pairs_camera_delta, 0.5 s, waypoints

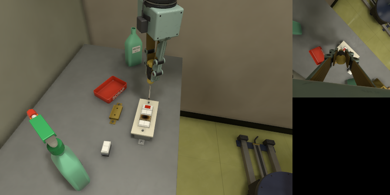R 24 -94 636, -5 67 74, 44 68 -58, 31. Base. Camera 631, 5 -67 -74

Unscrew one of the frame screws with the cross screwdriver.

position x=+1 y=-3 z=-8 rotation rx=-2.7 ry=+30.4 rz=+33.3 grip=-31
